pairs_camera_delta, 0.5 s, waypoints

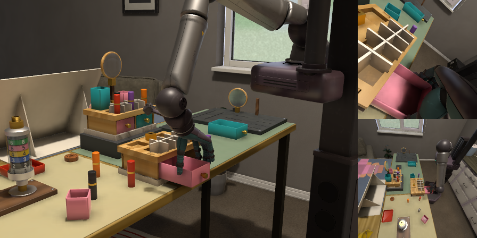R 33 134 1128, -2 97 26, 62 -19 76, 89, tips 15 -3 125, 21 102 125, 3 100 126, -13 100 121, -28 97 106. Base. Camera 452, 1 -97 -24

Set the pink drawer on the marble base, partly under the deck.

position x=-38 y=-6 z=+28 rotation rx=+0.0 ry=+0.4 rz=+0.5 grip=-15 thumb thumb_x=+0 thumb_y=+31 thumb_z=+0 index index_x=-1 index_y=-16 index_z=+3 middle middle_x=+1 middle_y=-8 middle_z=+1 ring ring_x=+1 ring_y=-6 ring_z=+1 little little_x=+1 little_y=+0 little_z=+0 | base forward=+0 left=+0 turn_left=+0.0
